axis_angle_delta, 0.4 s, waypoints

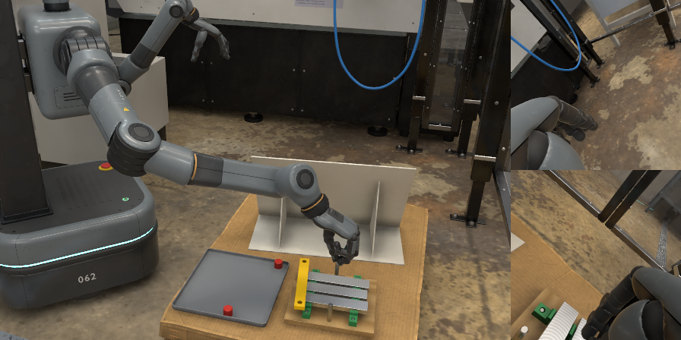R 510 -645 273, 0 -1 -100, 78 -63 1, 0, tips 17 39 123, 24 54 125, 6 51 124, -13 40 66. L 553 221 542, 0 0 -100, -100 0 0, 96, tips 17 13 122, 29 -106 123, 6 -107 125, -18 -107 121. Base. Camera -144 -1496 1000, 41 80 -43, 89 -45 1

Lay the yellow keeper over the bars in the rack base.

right position: -6.4 5.4 -2.1; rotation: 0.06 -0.03 1.00 3.8; gripper: 3.4; thumb: 0.0 -1.8 0.0; index: 0.2 1.8 0.0; middle: 0.0 2.1 0.0; ring: 0.0 0.0 0.0
left position: 0.0 0.0 0.0
base: 0.0 0.0 0.0
